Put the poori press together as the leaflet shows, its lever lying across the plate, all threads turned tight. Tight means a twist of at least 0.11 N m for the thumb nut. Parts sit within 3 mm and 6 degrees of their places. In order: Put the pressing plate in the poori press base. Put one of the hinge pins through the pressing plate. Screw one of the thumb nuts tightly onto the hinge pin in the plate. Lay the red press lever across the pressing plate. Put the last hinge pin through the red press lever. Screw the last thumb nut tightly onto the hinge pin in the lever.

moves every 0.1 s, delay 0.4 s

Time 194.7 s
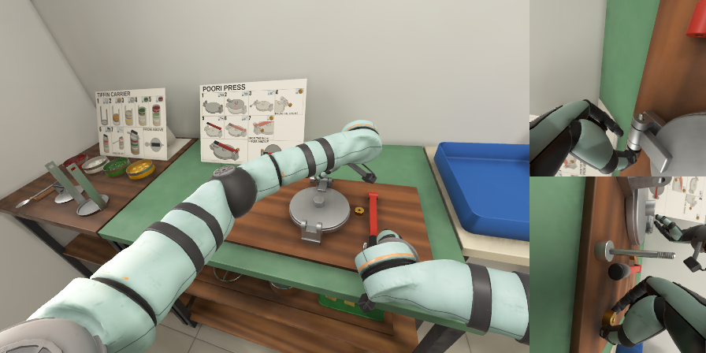C537 R559612319568573505493499600009t513524605i513554606m505537562e591564252 L528601383445583513466492406015t513480605i513441605m506463554e475562326 E534525

R496463504505508520500m500500497e509484495 L498480490502495473500
R497463505506510524500i502485495 L497479490502495473500
R498465506507510525500m500500497 L495480489502495473500
R499467506507510526500 L493481487502496473500
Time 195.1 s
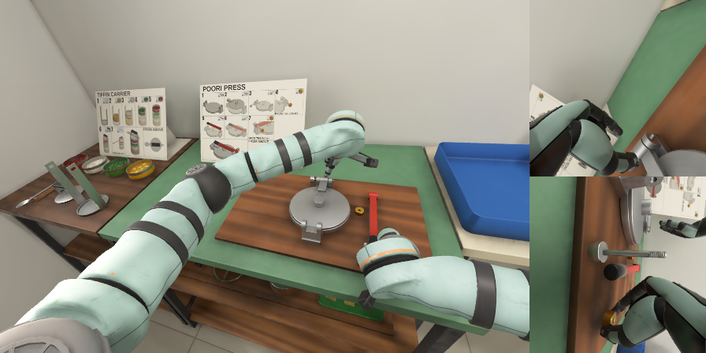C537 R559610319565576504495499600007t513525604i513552605m505537560e592562251 L532595380481597515474509404018t513482605i513440605m506464561e462562329 E534525

R500468507507510526500m500500497 L492484484502497474500
R501468506508510526500 L491489483502498477500
R503467505508510526500 L494493489501499486500
R505467505508510526500m500501498
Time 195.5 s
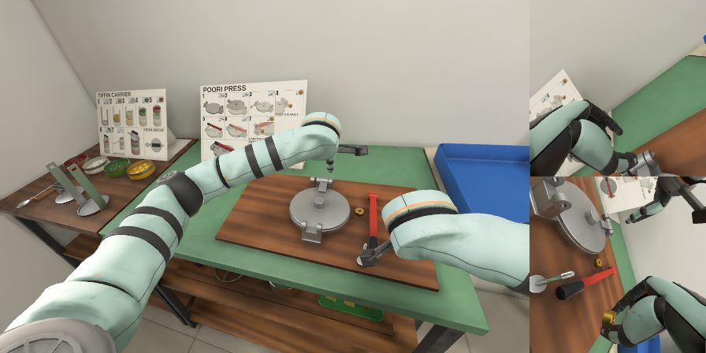C537 R557595322536593505511491599007t513525604i513552605m505537557e596557249 L532587377521596518488521403018t513482605i513439605m506464562e448565330 E534525

R508468505509510525500
R510468503510509525500
R511468501510508526500
R513468500510508526500
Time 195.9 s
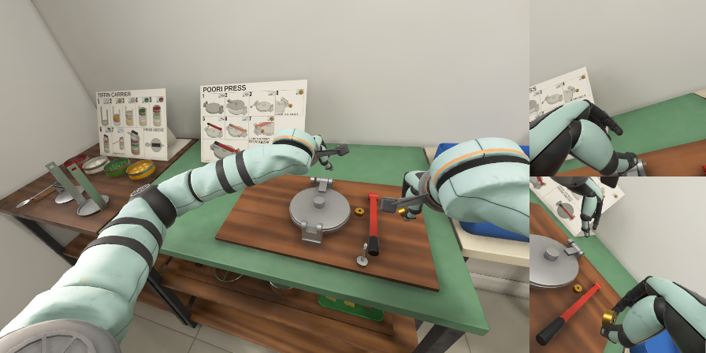C537 R556581326497599513531488594007t513525604i513552605m506537554e601555244 L530582371550584522499526403018t513482605i513439605m506464562e435569328 E534525

R515472498510508525500
R515478496509507522500
R510487497506504513500
R503495498
